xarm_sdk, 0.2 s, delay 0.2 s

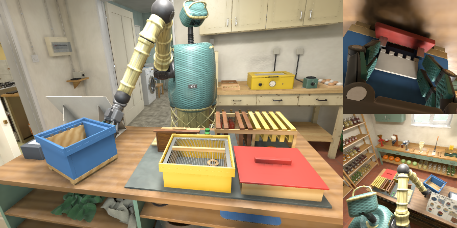R 676 -465 85, 58 -33 -74, 50 87 0, 79. Base. Camera 1518 -21 497, -94 -10 -34, -8 99 -7
arm.set_servo_cartesian([676.3, -465.1, 84.5, 180.0, 42.0, 150.3])
arm.set_gripper_position(598)
base.move(0.0, 0.0, 0.0)

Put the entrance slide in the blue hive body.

arm.set_servo_cartesian([676.8, -466.0, 69.4, 180.0, 42.1, 150.3])
arm.set_gripper_position(522)
